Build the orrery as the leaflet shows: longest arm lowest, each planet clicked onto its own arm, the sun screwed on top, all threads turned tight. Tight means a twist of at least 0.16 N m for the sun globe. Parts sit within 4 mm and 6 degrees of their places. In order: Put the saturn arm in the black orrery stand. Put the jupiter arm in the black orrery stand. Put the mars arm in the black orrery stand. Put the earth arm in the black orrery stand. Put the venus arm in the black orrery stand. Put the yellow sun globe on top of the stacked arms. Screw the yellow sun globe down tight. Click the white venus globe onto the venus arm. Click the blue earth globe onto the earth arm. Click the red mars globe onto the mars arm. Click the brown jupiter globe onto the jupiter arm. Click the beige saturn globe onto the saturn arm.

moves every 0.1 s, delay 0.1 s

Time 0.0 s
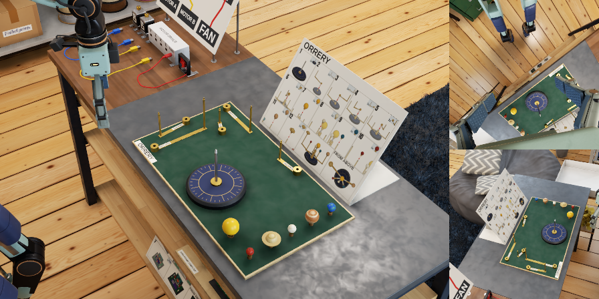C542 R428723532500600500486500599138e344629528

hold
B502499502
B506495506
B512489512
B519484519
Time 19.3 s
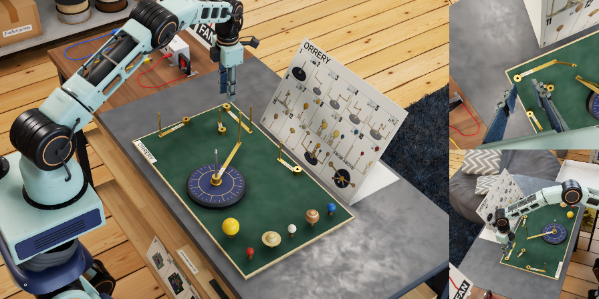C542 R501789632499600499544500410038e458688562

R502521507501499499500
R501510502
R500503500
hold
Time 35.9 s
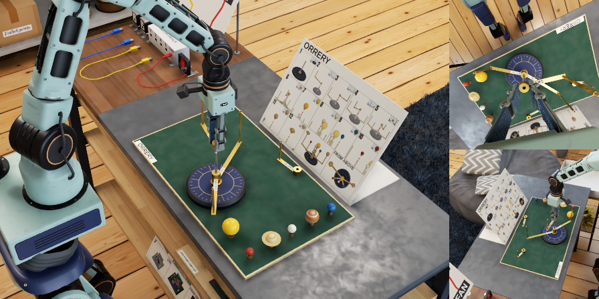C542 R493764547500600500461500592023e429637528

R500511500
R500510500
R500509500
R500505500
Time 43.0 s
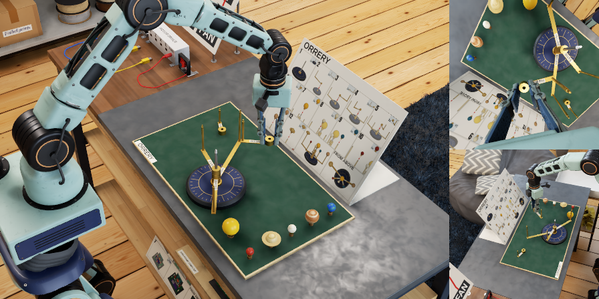C542 R523765556501600501400501502023e450648529

R454479490499473502500
R453478491499472502500
R455480490500473501500
R459490491500475501500
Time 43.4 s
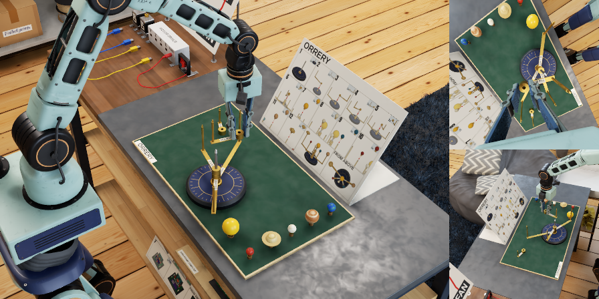C542 R503756552501600500408501461023e434636519

R466501493499479501500
R481511497499488501500
R492515499
R499511499
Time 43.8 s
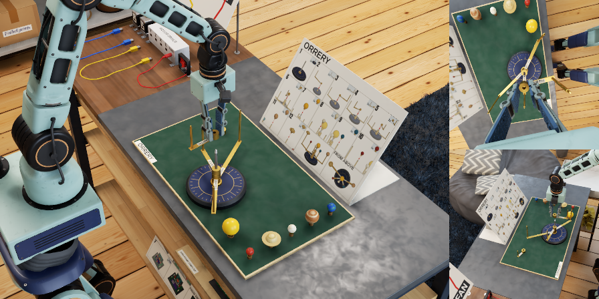C542 R491757549501600500420500440023e430634516

hold
R500500500
hold
hold
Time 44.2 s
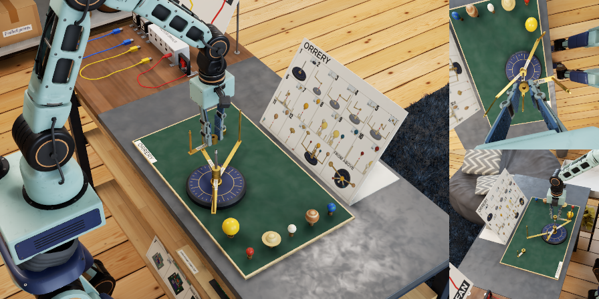C542 R491759549500600500420500440023e431634517

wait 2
R502504497
R504509495
R505512495
R503511497
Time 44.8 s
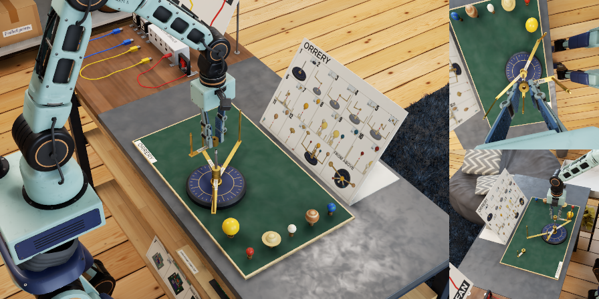C542 R493762548500600500420500440023e433635517

R501511498
R500511499
R500510500
R500509501
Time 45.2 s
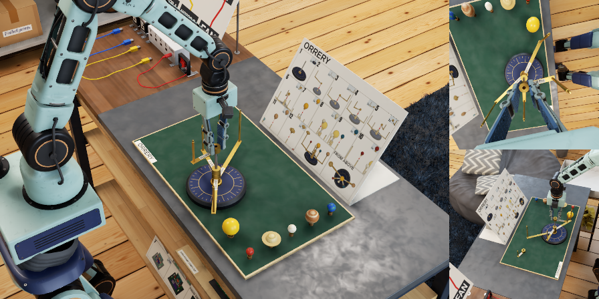C542 R493767547500600500420500440023e436637519

R500505500
R500501500
hold
hold
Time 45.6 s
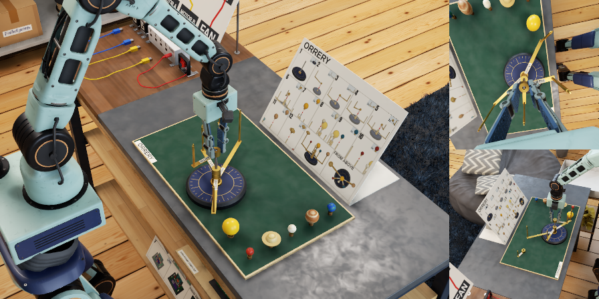C542 R493768547500600500420500440023e437637519

R500507500
R500515500
R500521500
R500522500
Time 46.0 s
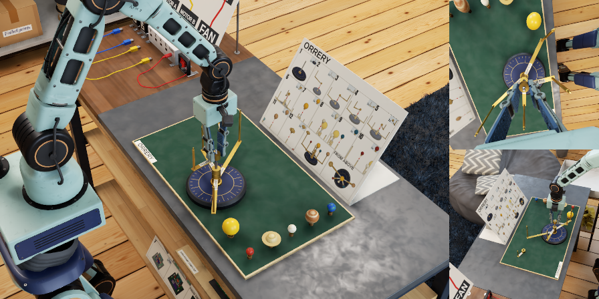C542 R493775547500600500420500440023e440639521

R500518500
R500512500
R500510500
R500509500500500500515
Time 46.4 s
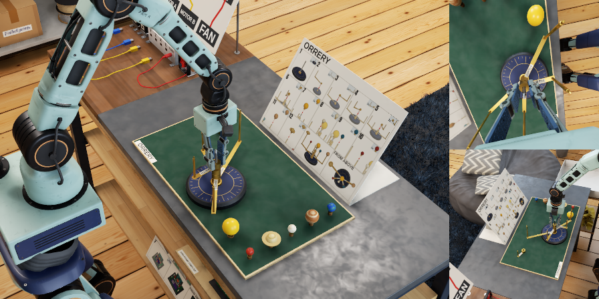C542 R493781547500600500420500440023e444642523

hold
R500501500
hold
hold
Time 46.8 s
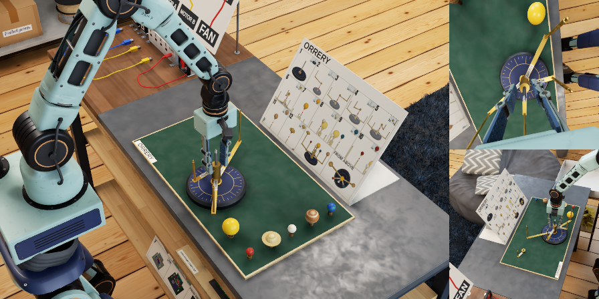C542 R493782547500600500420500440038e445643523

hold
R499493500
R500483500
R500470500500503500500
R500461501500507500500
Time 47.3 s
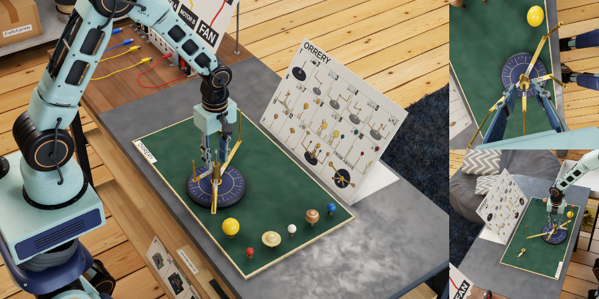C542 R493775547500600500419500441038e440640521

R500456505500511500500
R501458512500514501500
R502474525500515501500
R504490539500516500500e501506520
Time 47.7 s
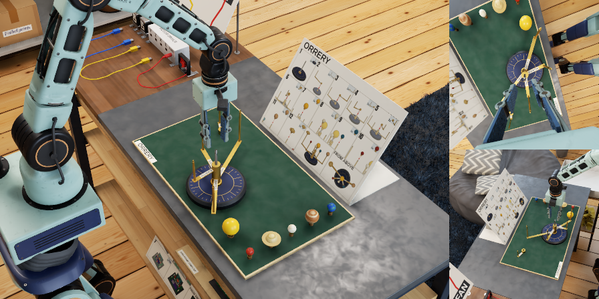C542 R493758553500600500409501458038e432635519

R504503547500515500500
R504508549500514500500
R504510550500515500500
R504510552500515500500
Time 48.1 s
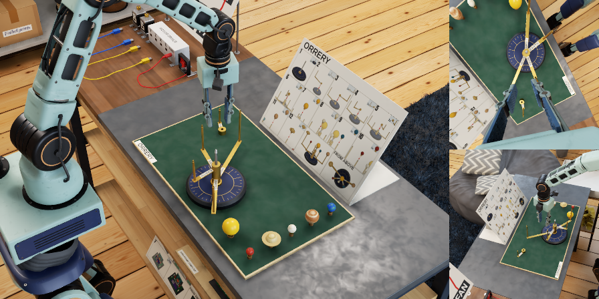C542 R495761573500600499402500479038e436641531

R504510552501514500500
R504511550501514500500
R504514547501515499500
R503520544501514499500
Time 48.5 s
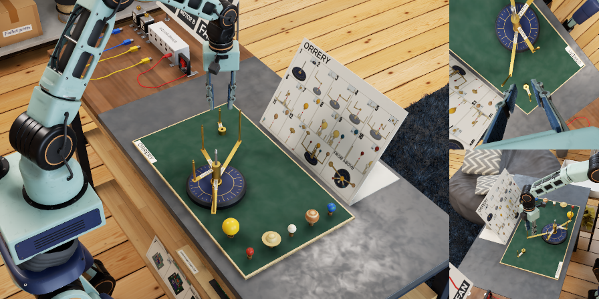C542 R497766595500600499400500502038e440651545

R502532533501509499500
R502543520501504500500
R502546509
R501544503
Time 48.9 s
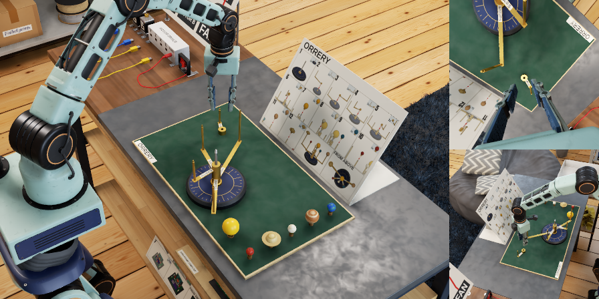C542 R497782605499600499401499511038e445664555

R500533500
R500522499
R500511499
hold
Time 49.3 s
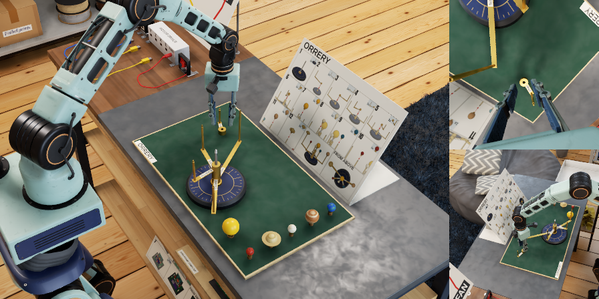C542 R497793605499600500401499510038e448669558

hold
hold
hold
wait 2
R500505500e497503504
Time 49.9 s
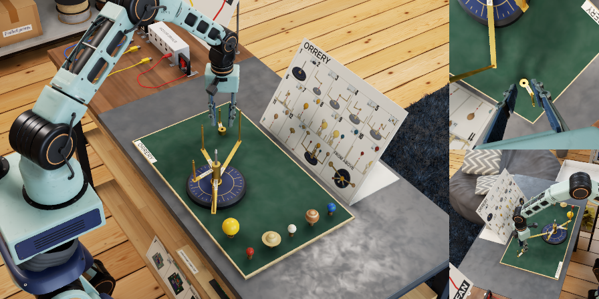C542 R497793605500600500401500510038e448668558

R500511500e499506505
R500514500
R501513500
R500512500
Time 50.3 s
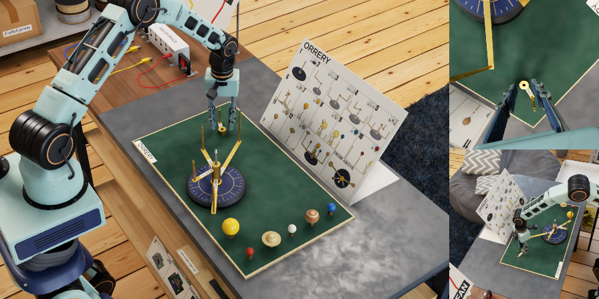C542 R497799605499600500401500510038e448672560

R500510501
R500506500
hold
hold
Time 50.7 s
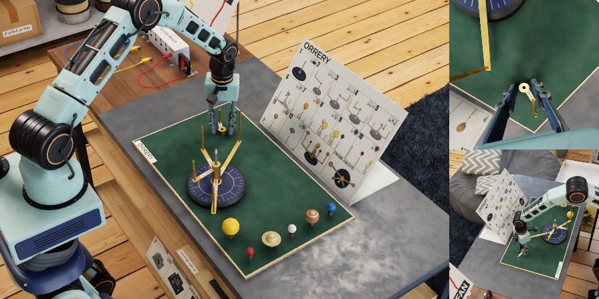C542 R497801605500600500401500510038e449673560

R500500500500500499462
hold
R500500500500500500500
hold
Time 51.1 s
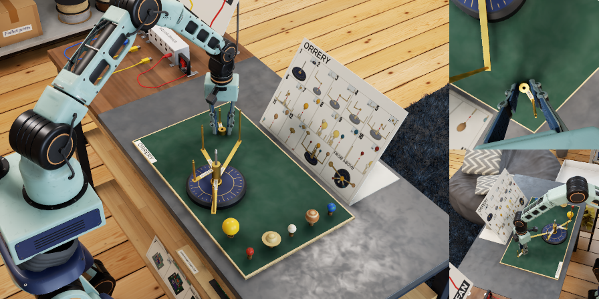C542 R497801605500600500401500510023e449673560

hold
hold
hold
hold
R500493500
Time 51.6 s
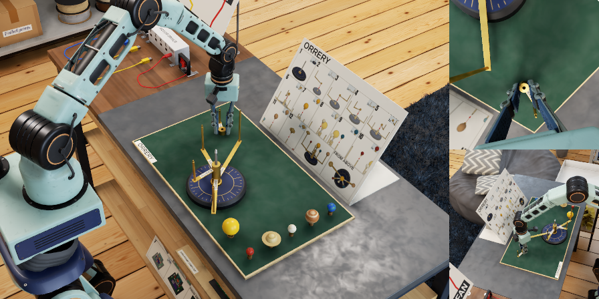C542 R497801605500600500401500510022e449673560

R500485501
R500473501500498500500
R500464500500495500500
R499455498500489500500
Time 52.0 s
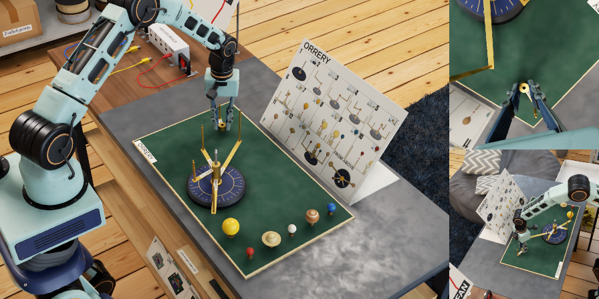C542 R497790606500600500400500507022e446667557

R499451495499485501500
R498455486499483501500
R497464476500482500500
R496471464500482500500
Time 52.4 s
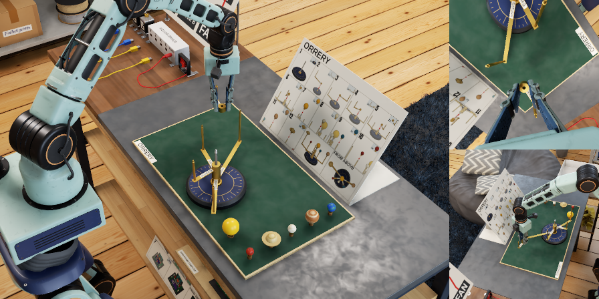C542 R497773601500600500401500485022e443655547

R495477456499483501500
R495481453499483501500
R495481451499483501500
R494480450499483501500
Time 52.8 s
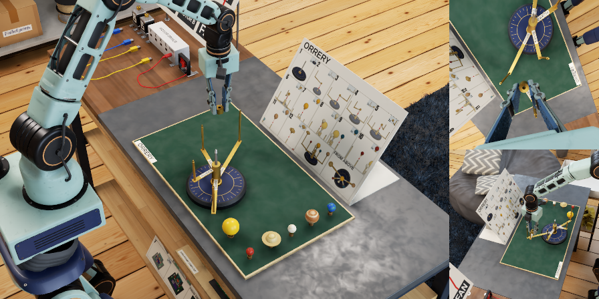C542 R495763582501600501408501460022e439643532

R494481451499483501500
R494481450499482501500
R495483452499483500500
R495492458500485500500
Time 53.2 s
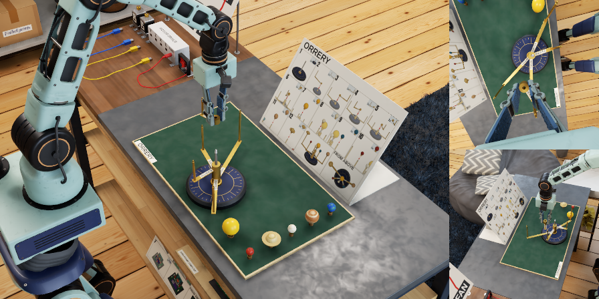C542 R492755561500600500422500437022e431635518

R496503467499487501500
R498513481499493501500
R500516492
R500511498
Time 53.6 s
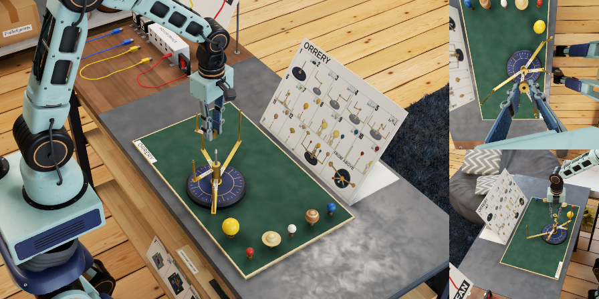C542 R491757549499600500432500426022e431634515

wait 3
R500500500
hold
hold
R503504498
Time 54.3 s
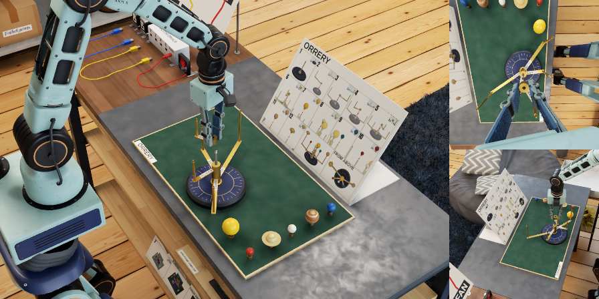C542 R491759549500600500432500427022e431634515

R506509495
R506511495
R504511497
R501511499e504503507
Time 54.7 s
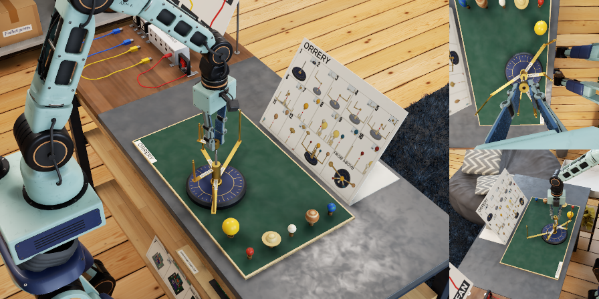C542 R493763547499600500432500427022e435636516

R500511500
R500510500
R500509499
R500506500
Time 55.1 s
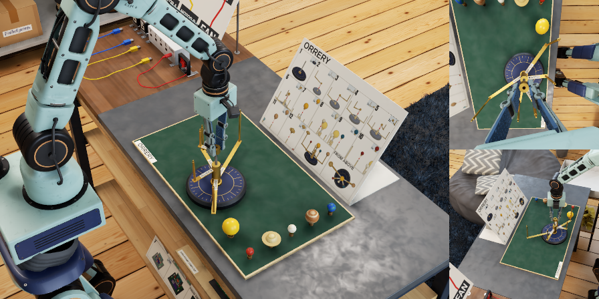C542 R493768547500600500432500427022e437637518

hold
hold
hold
R500507499
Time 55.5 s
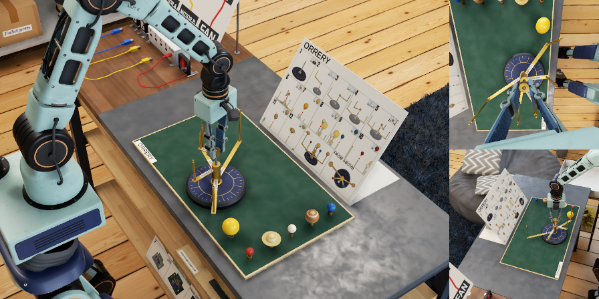C542 R493769547500600500432500427022e437637518

R500515499
R500518500
R500515500
R500512500
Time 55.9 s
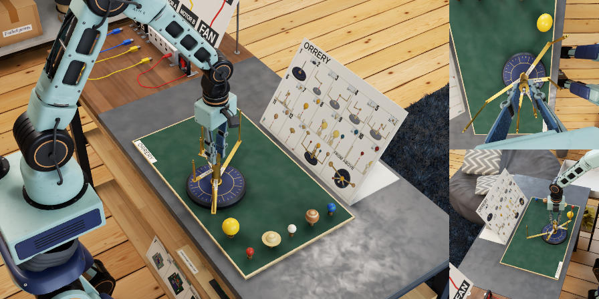C542 R493775547500600500432500427022e441640520

R500510500500500499516
hold
R500502500
hold
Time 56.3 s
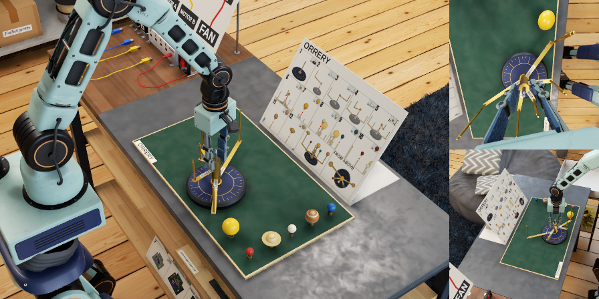C542 R493778547500600500432500427038e442641521

hold
hold
R499492500
R500482500500501500503
R500470499500503500500
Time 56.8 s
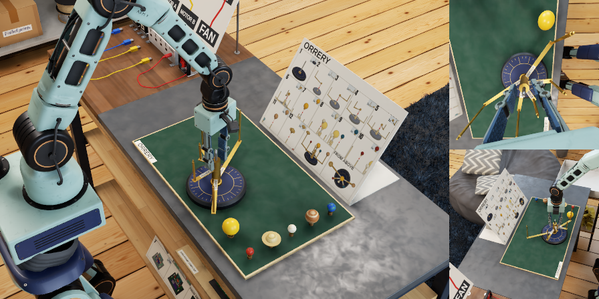C542 R493776547500600500432500427039e440639520

R501463494500504501506
R504467479500506501500
R508476463500507500505
R510485453500507500500
